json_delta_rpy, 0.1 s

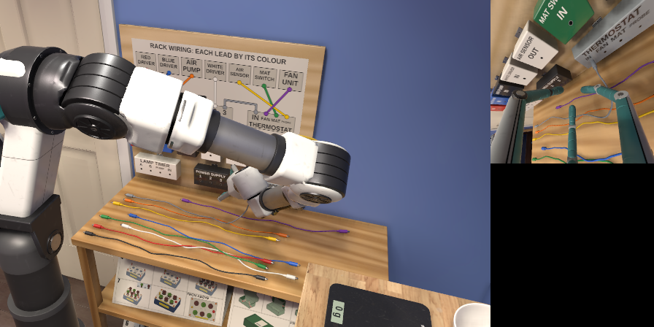R 584 -310 884, 74 29 -61, -55 -26 -79, 42, tips 0 -27 199, 24 13 199, -24 14 200. Base. Camera -521 -507 1629, 86 12 -50, 17 -99 4

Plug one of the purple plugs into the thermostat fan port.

{"arm": {"position": {"x": 5.7, "y": 16.3, "z": -1.9}, "rotation": {"roll": -0.8, "pitch": 0.3, "yaw": 5.4}}}
